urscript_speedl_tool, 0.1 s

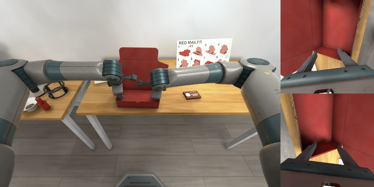R 98 481 479, 9 83 55, 16 -56 81, 92. L -124 464 481, -6 87 50, 16 50 -85, 90. Base. Head 0 46. Camera 544, 0 72 69, 100 0 0

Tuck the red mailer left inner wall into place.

speedl(in_tool([0.000, 0.000, 0.000, 0.00, 0.00, 0.00]), a=5) # right
rq_move(76) # right
speedl(in_tool([0.000, 0.000, 0.000, 0.00, 0.00, 0.00]), a=5) # left
rq_move(77) # left
set_base([0.000, 0.000, 0.00])
set_head([0.00, 0.00])
